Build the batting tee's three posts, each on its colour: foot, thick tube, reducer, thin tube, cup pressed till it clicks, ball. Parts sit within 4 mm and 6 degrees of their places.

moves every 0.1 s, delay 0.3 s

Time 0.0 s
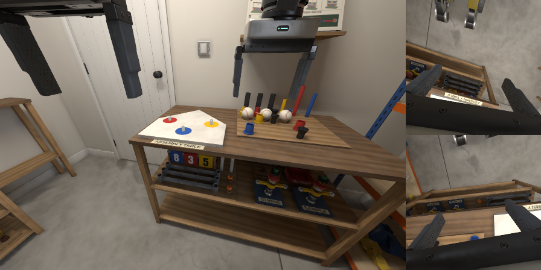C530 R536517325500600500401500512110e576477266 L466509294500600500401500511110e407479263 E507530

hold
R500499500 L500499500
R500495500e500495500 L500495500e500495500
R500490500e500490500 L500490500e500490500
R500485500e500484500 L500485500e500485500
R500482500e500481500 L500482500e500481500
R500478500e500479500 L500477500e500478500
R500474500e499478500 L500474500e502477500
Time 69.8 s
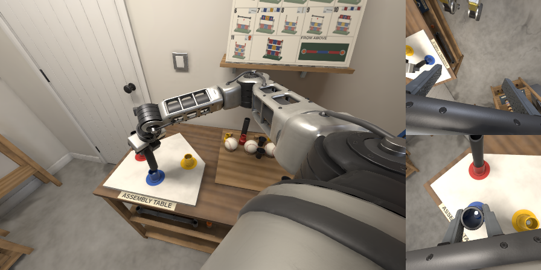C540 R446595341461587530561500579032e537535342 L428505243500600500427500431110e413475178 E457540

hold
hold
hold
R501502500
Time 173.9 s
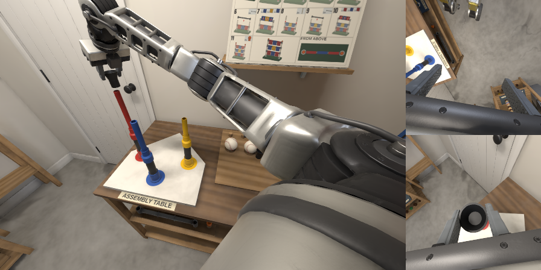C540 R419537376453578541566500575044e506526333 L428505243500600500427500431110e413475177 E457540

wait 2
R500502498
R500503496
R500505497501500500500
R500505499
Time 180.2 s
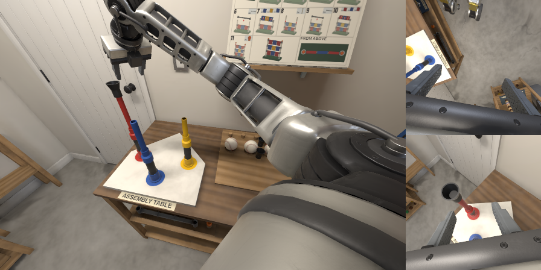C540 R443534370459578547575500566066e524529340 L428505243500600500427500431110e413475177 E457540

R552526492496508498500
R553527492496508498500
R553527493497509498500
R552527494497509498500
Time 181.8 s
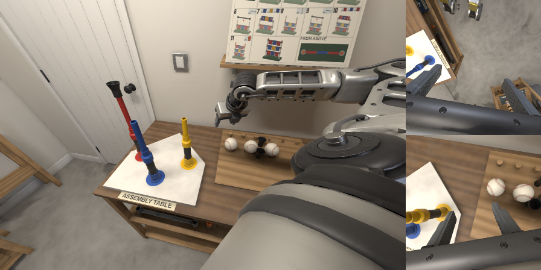C540 R528583368490589544598500522066e598523316 L428505243500600500427500431110e413475177 E457540

R544530522497508499500
R545528522497509500500
R545526521497509500500
R545526521497508500500
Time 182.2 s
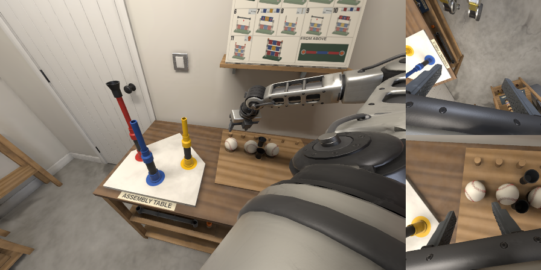C540 R548598378497592540600499509066e600519313 L428505243500600500427500431110e413475177 E457540

R545525522497508500500
R546525522497508500500
R546524522497508500500
R543523520497508500500
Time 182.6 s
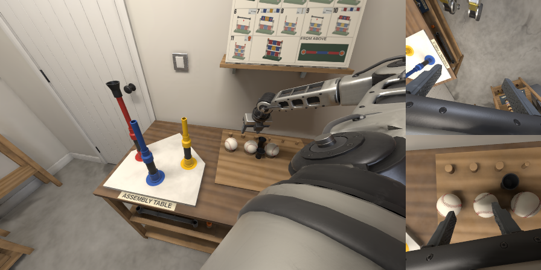C540 R565608386501593536600500498066e600520314 L428505243500600500427500431110e413475177 E457540

R538520517497507499500
R529517514498505499500
R517517508
R507515503500501500500
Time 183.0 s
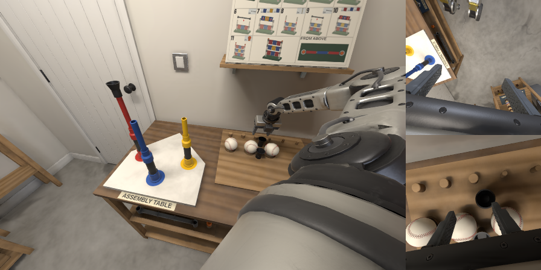C540 R586619396505595531599500485066e596529319 L428505243500600500427500431110e413475177 E457540

R502508501
hold
hold
hold
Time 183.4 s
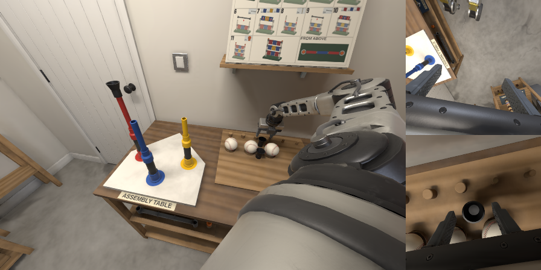C540 R590625398506595530598499483066e593533321 L428505243500600500427500431110e413475177 E457540

R500500500
R499504500
R498514500501501500500
R497522500501501501500
R498522500
R500516500
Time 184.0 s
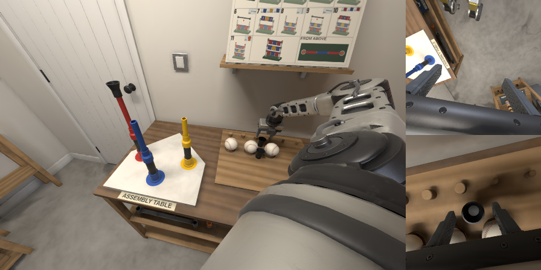C540 R590626398506595530598499482066e593535322 L428505243500600500427500431110e413475177 E457540

R500508500
hold
hold
R500500500500500500460
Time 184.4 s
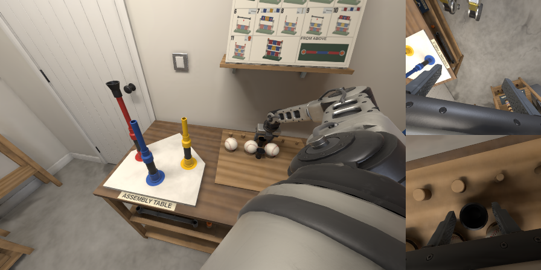C540 R589634398505595531598500482066e591539323 L428505243500600500427500431110e413475177 E457540

R500500500500500500460
R500500500500500500460
R500500500500500500490
R500497500500500500490
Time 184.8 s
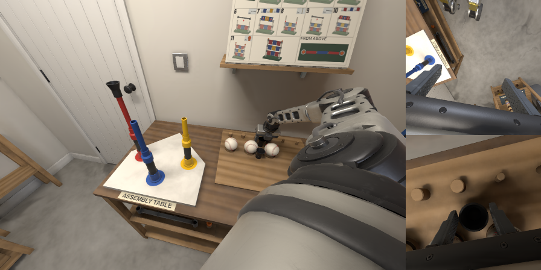C540 R589635398505595531598500482045e591539324 L428505243500600500427500431110e413475177 E457540

R500490500500500500490
R500483500
R500478500
R500477500
R500479500
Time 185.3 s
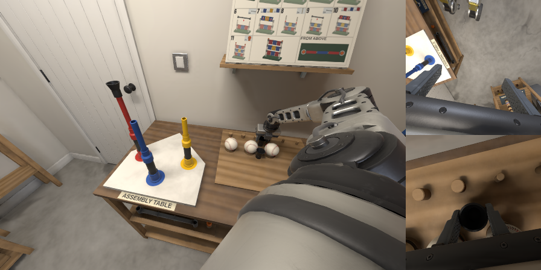C540 R589632398506595531598500482044e592536323 L428505243500600500427500431110e413475177 E457540

R500485500
hold
hold
hold
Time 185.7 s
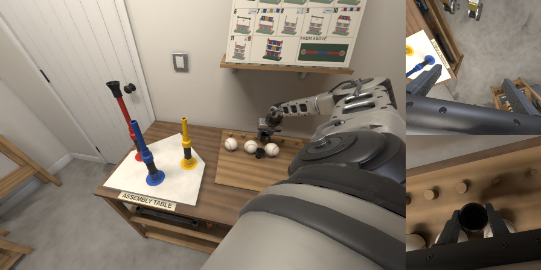C540 R590624398506595531598500482044e594532321 L428505243500600500427500431110e413475177 E457540

R500500500
R500499500
R497489498500499500500
R493476496
R483470490500496500500
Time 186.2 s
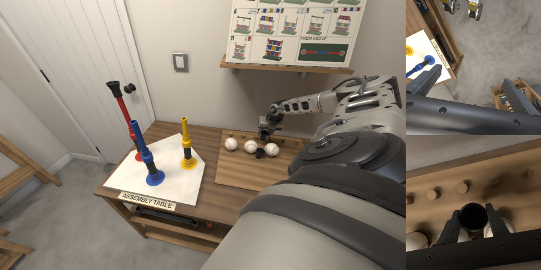C540 R590622398505595531598500482044e594531321 L428505243500600500427500431110e413475177 E457540

R470474482500493500500e512483485
R461477477500491500500e510484486
R456478474499490500500e508487488
R455479472499489500500e505487491
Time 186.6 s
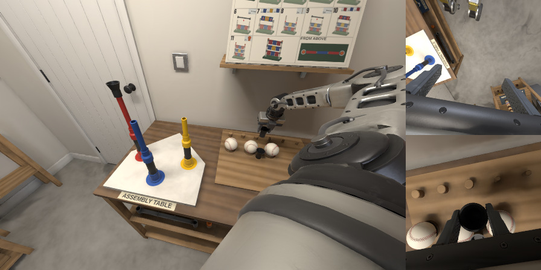C540 R584613395504595531599500486044e597526318 L428505243500600500427500431110e413475177 E457540

R454479473500489500500e504489492
R454479473499489500500e502495496
R453479473499489501500
R454478473500489501500
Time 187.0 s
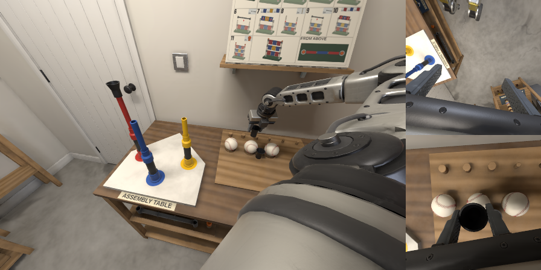C540 R566603384500595532600500501044e601520312 L428505243500600500427500431110e413475177 E457540

R455479473500490500500
R454479473500490500500
R454479474499489500500
R458480476499490500500
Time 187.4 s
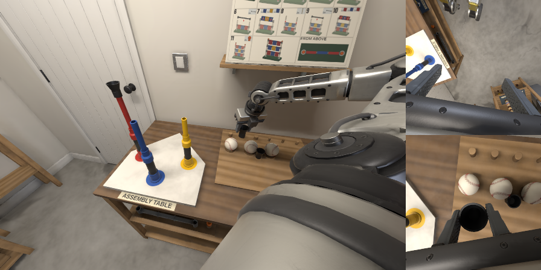C540 R544593371494595531598500519044e601518312 L428505243500600500427500431110e413475177 E457540

R463483479500492500500
R469486484500493501500
R472486489500493501500
R466483491500493500500
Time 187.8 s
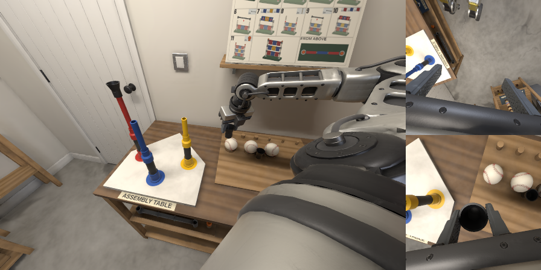C540 R526584360491595530595499532044e598524317 L428505243500600500427500431110e413475177 E457540

R457480490500491500500
R450478490500490500500
R449477489500489500500
R449476488500489500500e445520527
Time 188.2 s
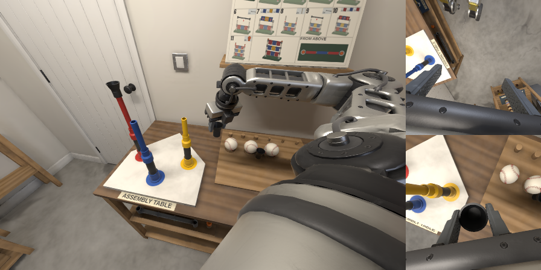C540 R514578356487595529591500541044e593530322 L428505243500600500427500431110e413475177 E457540

R449476488500490500500e443510523
R448477488500490500500e445498519
R448477488500489500500e450484515
R449477489500489500500e455474511
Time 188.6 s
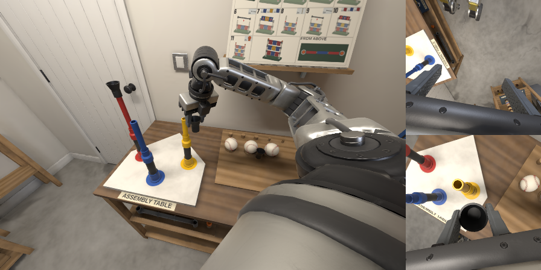C540 R492568351483595526583500555044e572542335 L428505243500600500427500431110e413475177 E457540

R449476489500489501500e455473506
R449476488500489501500e455474502 Le500500500
R450477488500490501500e453478498
R456480490500491500500
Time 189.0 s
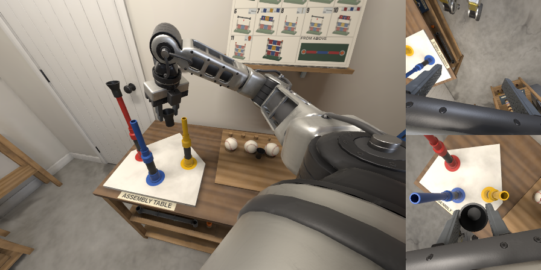C540 R470558346480595523574499567044e549537342 L428505243500600500427500431110e413475177 E457540

R464483492500492500500
R476494495500495501500
R487505497500497501500
R495507499
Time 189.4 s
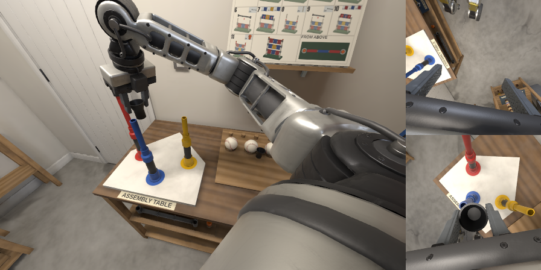C540 R449547341477595519562499578044e526525341 L428504243500600500427500431110e413475178 E457540

R499504500
hold
hold
hold
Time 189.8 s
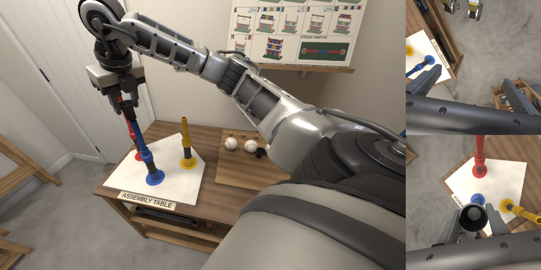C540 R445549340475595519560500580044e524526340 L428504243500600500427500431110e413475178 E457540

R501501499
R501503499
R501504499
R501505500
R500505500
R500505500
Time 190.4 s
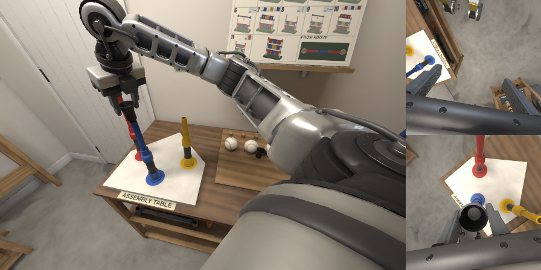C540 R445550340475595519560500580044e524527340 L428504243500600500427500431110e413475178 E457540

R500505500
R500506500
R500506500
R500505500
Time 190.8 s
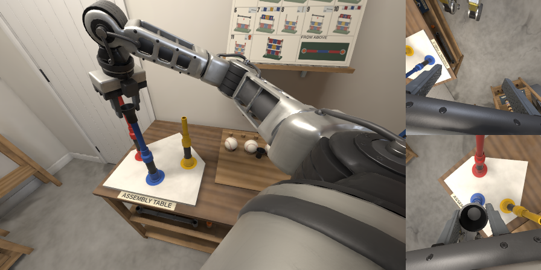C540 R446552340475595519560500580044e525528340 L428504243500600500427500431110e413475178 E457540

R500505500
R500505500
R500505500
R500505500
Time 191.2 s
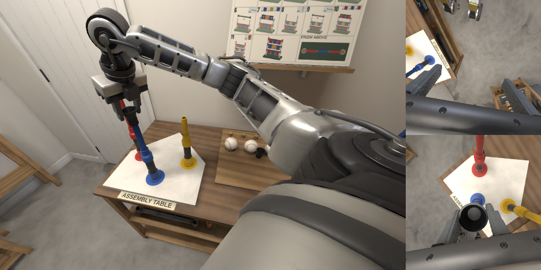C540 R446554340475595519560500580044e525529340 L428504243500600500427500431110e413475178 E457540

R500504500
hold
hold
R500504500
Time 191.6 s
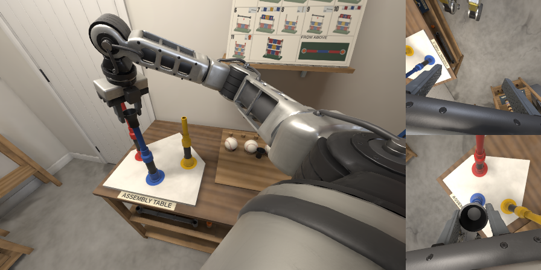C540 R446556340475595519560500580044e526530341 L428504243500600500427500431110e413475178 E457540

R500506500
R500508501
R500511501
R500513501
R500515501
R500517501
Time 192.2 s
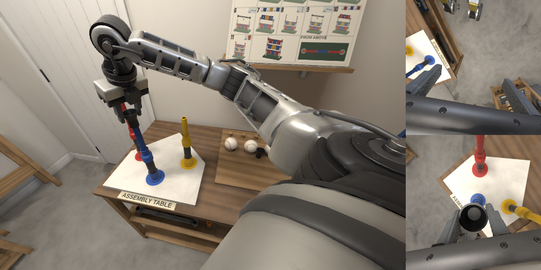C540 R445556340474595519560500580044e526530341 L428504243500600500427500431110e413475178 E457540

R500519501
R500521501
R499501502500500499500
R500501502499500498500
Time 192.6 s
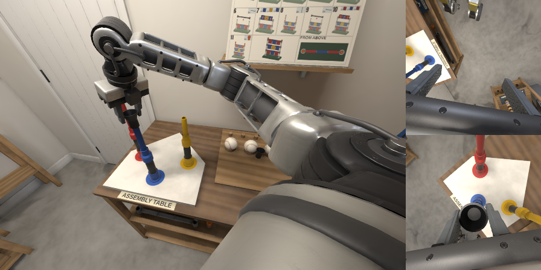C540 R445556340474594520560500580044e526530341 L428504243500600500427500431110e413475178 E457540

hold
hold
hold
hold
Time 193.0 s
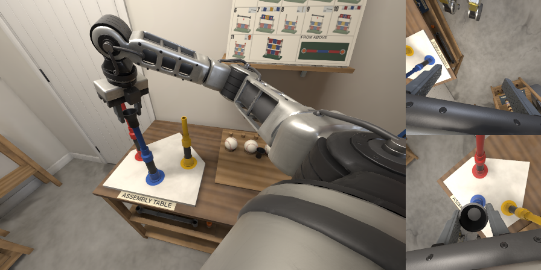C540 R445556340474595519560500580044e526530340 L427504243500600500427500431110e413475177 E457540

R501502500499500499521
hold
R501501500500500499500
R500499500
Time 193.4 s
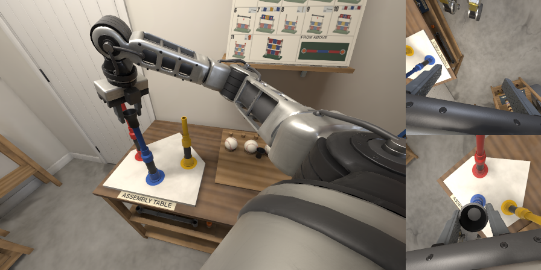C540 R445556340474595519560500580044e526530341 L428504243500600500427500431110e413475178 E457540

R500497499
R501487499
R502476498
R504472499e499482499
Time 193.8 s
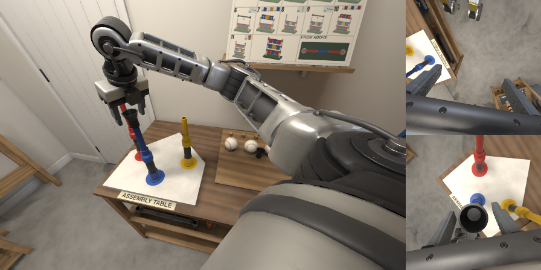C540 R446557340475595519560500580065e526530341 L428504243500600500427500431110e413475178 E457540

R508477501500500499500e506481500
R519487508499500499500e517486502
R532496514499499499500
R543503519498499498500
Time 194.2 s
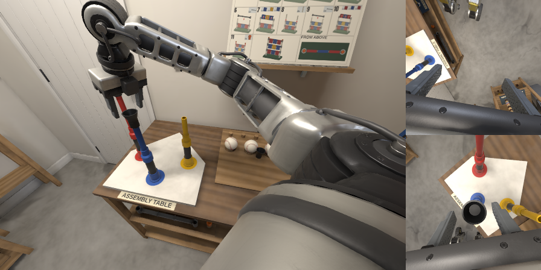C540 R447548339475595519560500580065e525526340 L427504243500600500427500431110e413475178 E457540

R549504521498499498500
R551507521498498497500
R551509520
R551512519498499497500
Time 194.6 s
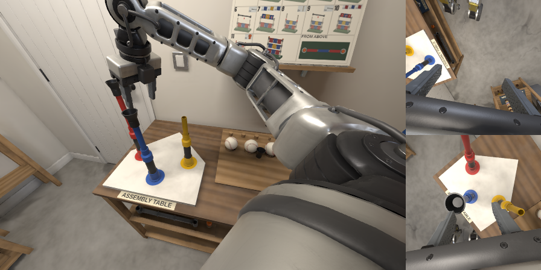C540 R459545345477596517560500580065e537523342 L427504243500600500427500431110e413475178 E457540

R551515518498499497500
R550518516498498497500
R549522514498498497500
R546527511
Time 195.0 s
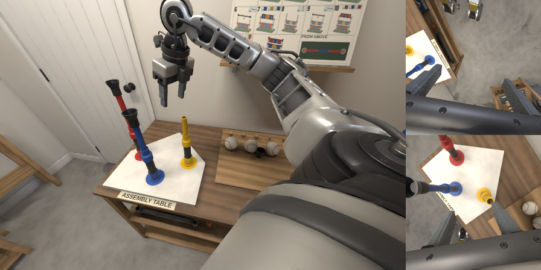C540 R481549353480597515558500582065e557526341 L428504243500600500427500431110e413475178 E457540

R543532509499499498500
R541537506498499497500
R538541504498499497500
R538541503499499497500
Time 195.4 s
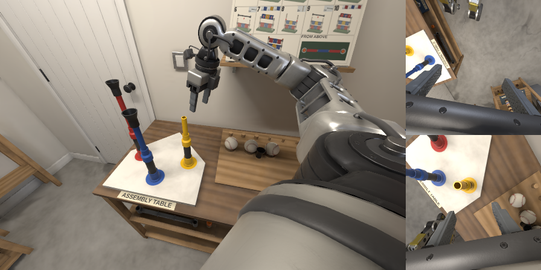C540 R501558360483598512556500583065e576530334 L428504243500600500427500431110e413475178 E457540

R539539503499498497500
R541537505498498498500
R542536506498499498500
R543535507499499498500
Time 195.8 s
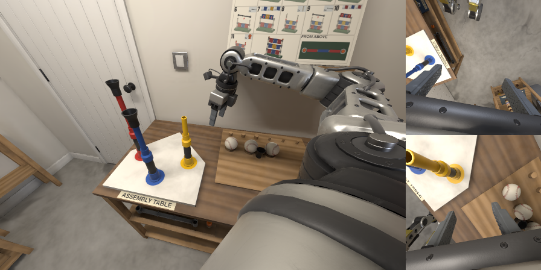C540 R518575362486599509554500584065e590530325 L427504243500600500427500431110e413475178 E457540

R543534507499499498500
R544532508499499498500
R545531508499499497500
R545531509499499497500
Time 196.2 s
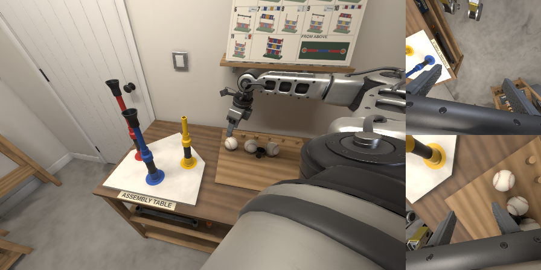C540 R536591364489599507552500585065e598527316 L428504243500600500427500431110e413475178 E457540

R545531509499499498500
R546530509499499498500
R546528509499498497500
R540525509499498497500
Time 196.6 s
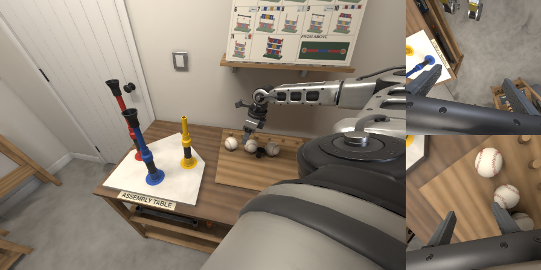C540 R555604368493600504551500586065e602525312 L428504243500600500427500431110e413475178 E457540

R533522507499499498500
R521520504
R510518502
R503511501
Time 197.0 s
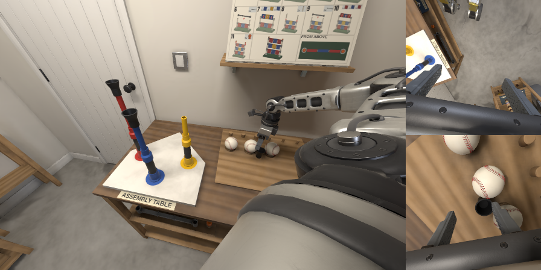C540 R574616372496600503549500587065e601525313 L428504243500600500427500431110e413475178 E457540

hold
hold
hold
R498512501
